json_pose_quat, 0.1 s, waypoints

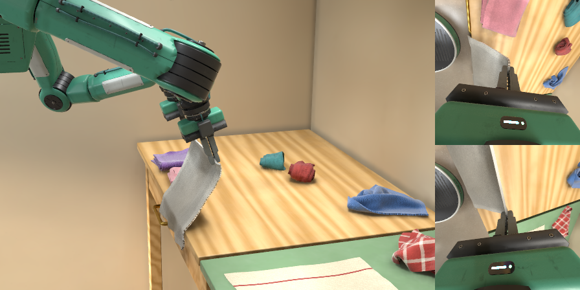R 557 -38 327, 31 -2 -95, 95 0 31, 3. L 552 179 327, 32 -1 -95, 95 0 32, 3. Base. Camera 153 -1532 846, 25 92 -30, 96 -27 0
{"right": {"position": [0.557, -0.038, 0.327], "rotation": [0.118, 0.699, 0.698, 0.105], "gripper": 0.003}, "left": {"position": [0.552, 0.179, 0.327], "rotation": [0.117, 0.698, 0.697, 0.110], "gripper": 0.003}, "base": [0.000, 0.000, 0.000]}

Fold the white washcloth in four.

{"right": {"position": [0.595, -0.039, 0.311], "rotation": [0.121, 0.699, 0.696, 0.108], "gripper": 0.005}, "left": {"position": [0.591, 0.178, 0.310], "rotation": [0.123, 0.697, 0.697, 0.115], "gripper": 0.004}}
